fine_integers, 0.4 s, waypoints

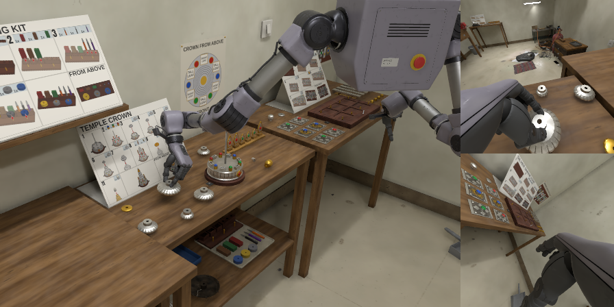R 308 -283 188, 12 -38 -92, 92 -30 25, 96, tips 15 -12 123, 26 105 124, 5 106 125, -16 106 122, -40 102 103. L 187 623 79, -22 42 -88, 71 69 15, 12, tips 11 -25 124, 21 -59 127, 5 -44 67, -11 -40 59, -27 -38 54. Base. Camera -1170 741 888, 87 -21 -45, -21 -98 5
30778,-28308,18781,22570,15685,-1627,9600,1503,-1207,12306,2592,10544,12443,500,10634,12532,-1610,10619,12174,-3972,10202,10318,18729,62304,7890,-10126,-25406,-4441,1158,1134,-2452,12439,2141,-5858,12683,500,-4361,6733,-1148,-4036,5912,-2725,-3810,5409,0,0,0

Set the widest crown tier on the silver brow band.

30807,-28318,18777,22561,15678,-1630,9600,1499,-1201,12307,2592,10539,12445,500,10631,12533,-1610,10615,12175,-3972,10200,10320,22864,56102,15250,-4228,-27238,-3335,30,1907,-5135,11631,1944,-3222,11390,500,-4362,6290,-1157,-4212,5588,-2743,-3987,5109,16,-16,2
